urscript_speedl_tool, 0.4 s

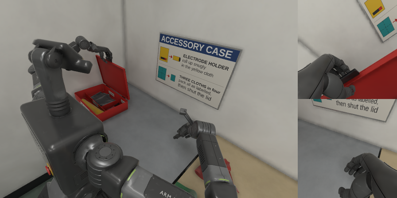R 182 566 530, -50 84 21, 57 14 81, 40, tips 15 20 124, 21 74 126, 4 74 125, -13 75 122, -28 77 109. L -292 379 1089, 25 94 25, -65 35 -67, 26, tips 15 -26 124, 21 -67 126, 4 -67 125, -13 -68 122, -28 -69 109. Base. Camera 1559, 3 55 83, 100 -5 0

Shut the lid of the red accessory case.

speedl(in_tool([0.000, -0.001, 0.000, 0.00, 0.00, 0.00]), a=5) # right
rq_move(150) # right
set_thumb([0.000, 0.000, 0.000]) # right
set_index([0.000, 0.000, 0.000]) # right
set_middle([0.000, 0.000, 0.000]) # right
set_ring([0.000, 0.000, 0.000]) # right
set_little([0.000, 0.000, 0.000]) # right
speedl(in_tool([-0.003, 0.065, -0.014, 0.08, -0.02, 0.00]), a=5) # left
rq_move(187) # left
set_thumb([0.000, 0.000, 0.000]) # left
set_index([0.000, 0.000, 0.000]) # left
set_middle([0.000, 0.000, 0.000]) # left
set_ring([0.000, 0.000, 0.000]) # left
set_little([0.000, 0.000, 0.000]) # left
set_base([0.000, 0.000, 0.000])
